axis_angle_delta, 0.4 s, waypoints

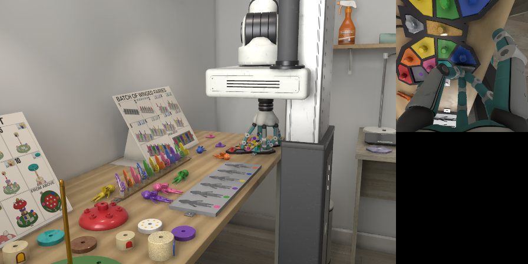R 115 -279 31, 0 -1 -100, -71 71 -1, 8, tips 0 -12 146, 89 -29 145, 8 10 145, -7 10 146, -89 -29 145. Base. Camera -257 1154 407, 42 -88 -21, -91 -42 -2

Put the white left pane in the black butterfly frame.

position: 0.0 0.0 -0.5; rotation: 0.14 -0.03 -0.99 0.2; gripper: 0.9; thumb: 0.0 0.0 0.1; index: 0.1 0.0 0.0; middle: 0.0 0.1 0.0; ring: 0.0 0.1 0.0; little: 0.0 0.0 0.0
